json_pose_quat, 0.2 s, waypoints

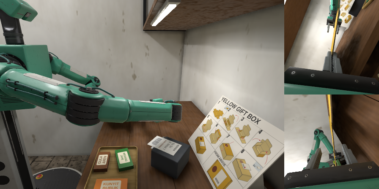R 669 -183 940, -35 90 -26, 1 -28 -96, 56. L 417 -19 899, 88 -46 13, 0 -27 -96, 2. Base. Camera 454 -936 1277, 24 92 -31, 97 -25 0
{"right": {"position": [0.669, -0.183, 0.940], "rotation": [0.591, -0.787, -0.111, 0.137], "gripper": 0.056}, "left": {"position": [0.417, -0.019, 0.899], "rotation": [0.308, -0.406, 0.521, -0.685], "gripper": 0.002}, "base": [0.000, 0.000, 0.000]}

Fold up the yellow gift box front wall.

{"left": {"position": [0.416, -0.018, 0.901], "rotation": [0.308, -0.405, 0.516, -0.689], "gripper": 0.000}}
